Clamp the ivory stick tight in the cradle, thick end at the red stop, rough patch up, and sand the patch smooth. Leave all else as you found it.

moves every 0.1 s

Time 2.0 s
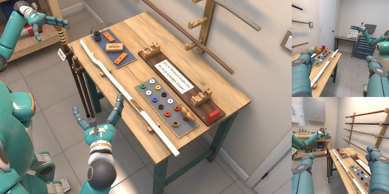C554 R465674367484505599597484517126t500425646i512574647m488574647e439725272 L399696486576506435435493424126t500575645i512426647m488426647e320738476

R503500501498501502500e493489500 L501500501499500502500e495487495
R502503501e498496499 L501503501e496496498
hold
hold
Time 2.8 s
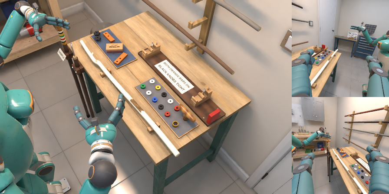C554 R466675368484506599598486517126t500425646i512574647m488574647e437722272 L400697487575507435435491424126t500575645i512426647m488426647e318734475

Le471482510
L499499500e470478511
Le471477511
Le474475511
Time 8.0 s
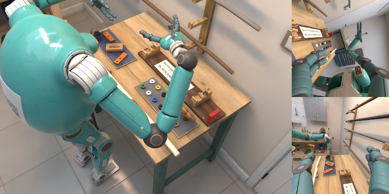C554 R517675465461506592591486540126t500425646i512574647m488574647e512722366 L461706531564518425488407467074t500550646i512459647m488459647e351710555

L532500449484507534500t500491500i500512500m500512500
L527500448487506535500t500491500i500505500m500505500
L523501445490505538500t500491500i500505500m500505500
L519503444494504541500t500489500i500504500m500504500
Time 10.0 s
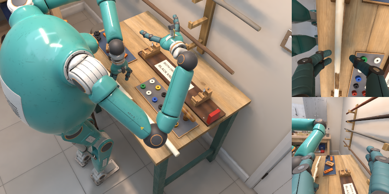C554 R517675465461506592591486540126t500425646i512574647m488574647e512722366 L474758464503600502580497560044t500531646i512470647m488470647e450662523

L500500500
hold
hold
L500507497
L499514494
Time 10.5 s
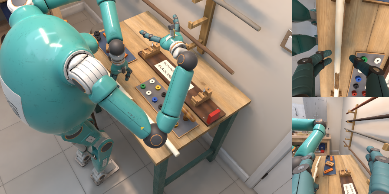C554 R517675465461506592591486540126t500425646i512574647m488574647e512722366 L474759463503600502580497560044t500531646i512470647m488470647e450663522

L499519493
L500521494
L500521496
L500519499
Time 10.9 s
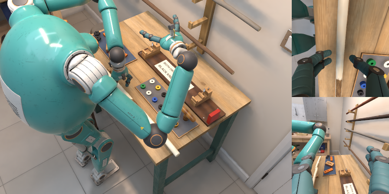C554 R517675465461506592591486540126t500425646i512574647m488574647e512722366 L474768461502600502580497560044t500531646i512470647m488470647e451670519

L500516500501500499500
L500511500
L500506500
hold
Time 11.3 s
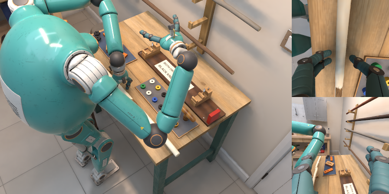C554 R517675465461506592591486540126t500425646i512574647m488574647e512722366 L474774461503600503580496560044t500531646i512470647m488470647e452674518

hold
hold
Lt500491500i500509500m500509500
Lt500488500i500512500m500512500
Lt500487500i500513500m500513500
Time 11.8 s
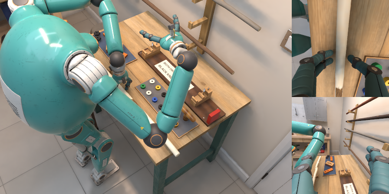C554 R517675465461506592591486540126t500425646i512574647m488574647e512722366 L474774461503600503580496560031t500524646i512476647m488476647e452674518

Lt500498499i500502499m500502499
Lt500493498i500506498m500506498
Lt500498500i500502500m500502500
Lt500493498i500506499m500506499
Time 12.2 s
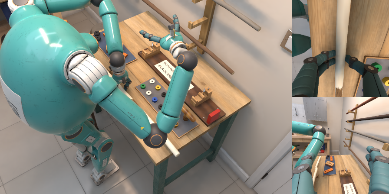C554 R517675465461506592591486540126t500425646i512574647m488574647e512722366 L474774461503600503580496560018t500518645i512483646m488483646e452674518

Lt500489496i500509497m500509497
Lt500487494i500510496m500510496
Lt500488495
Li500510497m500510497
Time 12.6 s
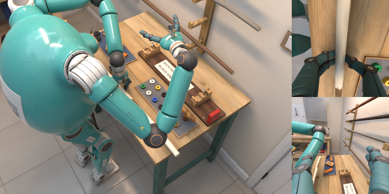C554 R517675465461506592591486540126t500425646i512574647m488574647e512722366 L474774461503600503580496560015t500516644i512484646m488484646e452674518

hold
hold
L500495500
L500491500
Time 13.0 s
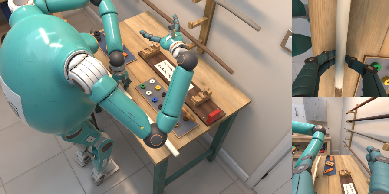C554 R517675465461506592591486540126t500425646i512574647m488574647e512722366 L474773461503600503580496560015t500516644i512484646m488484646e452674518

L501487500
L500483500
L500479500
L500476501
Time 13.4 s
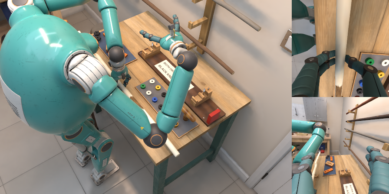C554 R517675465461506592591486540126t500425646i512574647m488574647e512722366 L474764461503600503580496560015t500516644i512485646m488484646e451669519

L502473502
L504471504e496478506
L509472511m500511496e494479509
L515476519t500493498m500510496e492485514
